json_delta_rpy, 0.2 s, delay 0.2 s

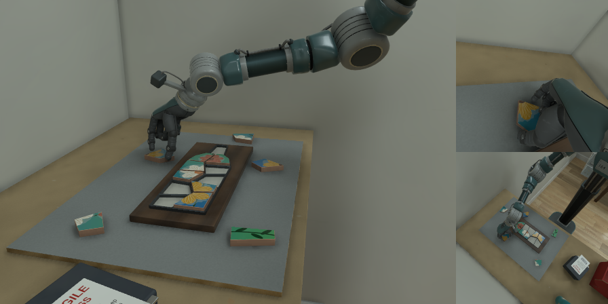R 652 -272 33, 14 20 -97, 82 -58 0, 40, tips 15 9 124, 15 84 125, 6 44 74, -10 40 66, -21 39 59. Base. Camera 276 502 354, 24 -90 -36, -97 -26 0

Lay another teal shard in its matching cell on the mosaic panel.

{"arm": {"position": {"x": 0.1, "y": 0.1, "z": -3.4}, "grip": 0.32, "thumb": {"thumb_x": 0.0, "thumb_y": 2.3, "thumb_z": 0.0}, "index": {"index_x": 0.0, "index_y": -3.0, "index_z": 0.0}}}
